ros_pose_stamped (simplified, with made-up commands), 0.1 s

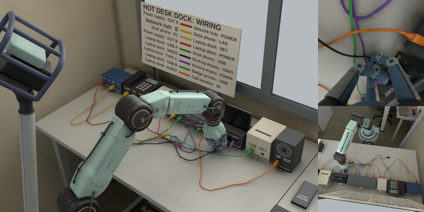R 590 -154 16, 11 -2 -99, 98 -16 11, 15, tips 0 28 102, 7 4 146, -9 4 147. Base. Camera -504 -883 1179, 59 56 -58, 65 -76 -7
pose: {position: {x: 0.5897, y: -0.1538, z: 0.0157}, orientation: {x: 0.761, y: 0.646, z: 0.035, w: 0.043}}
gripper: {position: 0.0146}
thumb: {thumb_x: 0.0000, thumb_y: 0.0283, thumb_z: 0.1018}
index: {index_x: 0.0073, index_y: 0.0036, index_z: 0.1461}
middle: {middle_x: -0.0085, middle_y: 0.0042, middle_z: 0.1470}
base: {forward: 0.0000, left: 0.0000, turn_left: 0.000}

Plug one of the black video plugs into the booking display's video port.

pose: {position: {x: 0.5879, y: -0.1500, z: 0.0156}, orientation: {x: 0.740, y: 0.671, z: 0.036, w: 0.042}}
gripper: {position: 0.0125}
thumb: {thumb_x: 0.0000, thumb_y: 0.0282, thumb_z: 0.1019}
index: {index_x: 0.0056, index_y: 0.0029, index_z: 0.1454}
middle: {middle_x: -0.0070, middle_y: 0.0038, middle_z: 0.1464}
